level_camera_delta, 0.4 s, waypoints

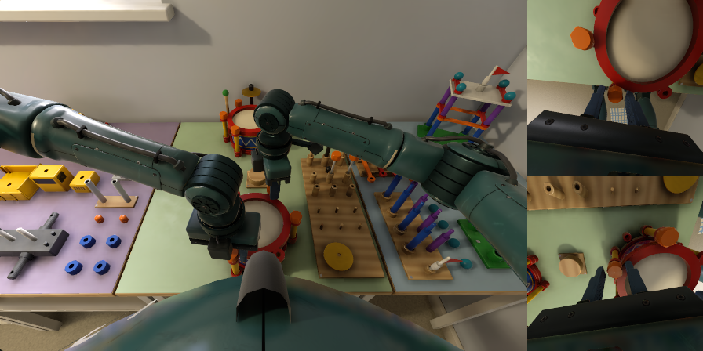R 20 438 356, 0 100 0, 20 0 -98, 36. L -62 438 191, 0 100 0, 99 0 -12, 36. Base. Head 0 48. Camera 548, 0 74 67, 100 0 0

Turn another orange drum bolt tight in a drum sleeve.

R500500500500396500500 L500500500500395500500
